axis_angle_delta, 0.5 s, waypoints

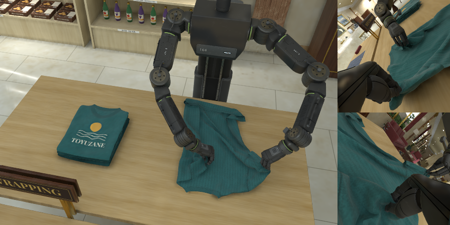R 532 38 853, 9 16 -98, -29 95 13, 0, tips 14 30 105, 19 43 106, 3 41 107, -11 38 102, -23 40 92. L 559 288 931, 0 0 -100, -36 93 0, 0, tips 11 -38 104, 18 -40 105, 3 -41 107, -11 -38 102, -24 -40 92. Base. Camera 1432 15 2055, -69 -13 -71, -20 98 1

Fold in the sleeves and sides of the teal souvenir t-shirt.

right position: 0.0 1.3 -1.9; rotation: 0.61 -0.56 0.57 0.9; thumb: 0.4 3.6 -2.1; index: -0.4 -2.1 -1.1; middle: 0.2 -1.2 -0.7; ring: 0.0 0.0 0.0; little: 0.1 0.0 0.0
left position: 0.0 0.0 0.0; thumb: 0.7 -3.2 -2.0; index: -0.3 2.0 -1.1; middle: 0.2 1.3 -0.8; ring: 0.0 0.0 0.0; little: 0.0 0.0 0.0
